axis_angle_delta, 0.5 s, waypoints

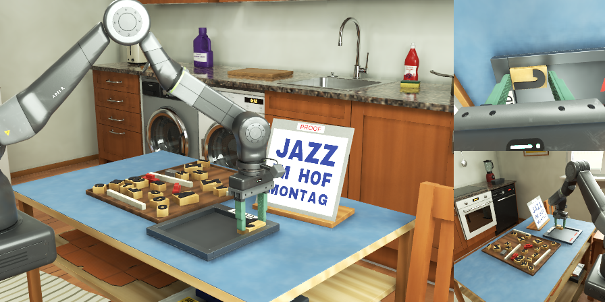R 543 -382 35, 0 0 -100, -100 -1 0, 63. Base. Camera -381 -1232 530, 68 69 -25, 71 -71 -1

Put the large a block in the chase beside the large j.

position: 0.1 0.5 2.3; rotation: 0.63 0.23 0.74 0.4
base: 0.0 0.0 0.0
